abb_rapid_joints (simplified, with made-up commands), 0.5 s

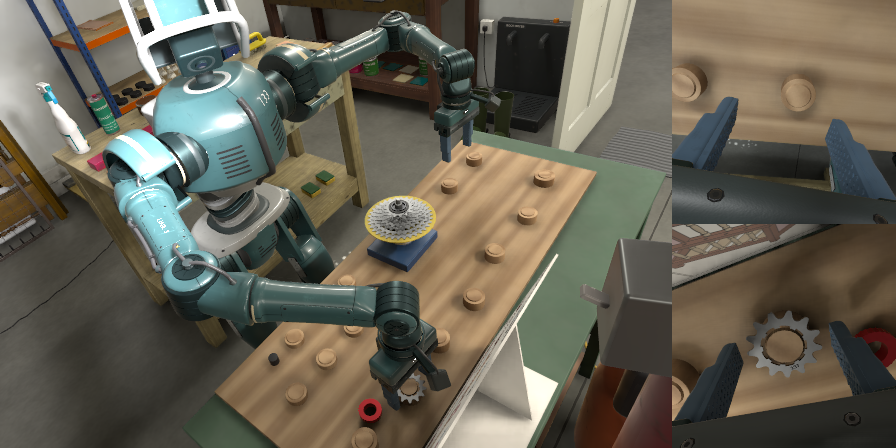R joints 84 22 -92 54 -92 82 -141, 608 -180 44, 1 1 -100, -11 -99 -1, 70. L joints 101 77 -98 112 -88 91 -153, 399 373 129, 1 0 -100, -14 -99 -1, 71. Torso joints 443. Base. Camera 868 -501 774, -56 51 -65, 76 62 -17
T_ROB_R: MoveAbsJ [84.2,21.9,-92.1,54.2,-91.5,82.5,-141.0], v10, fine, tool0;
T_ROB_R: g_MoveTo 70.2;
T_ROB_L: MoveAbsJ [100.6,76.9,-98.4,111.7,-87.6,90.6,-153.1], v10, fine, tool0;
T_ROB_L: g_MoveTo 71.3;
Set_torso [442.5];
Set_base [0.0,0.0,0.0];

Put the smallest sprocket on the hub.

T_ROB_R: g_MoveTo 51.2;
Set_base [0.0,0.3,0.0];
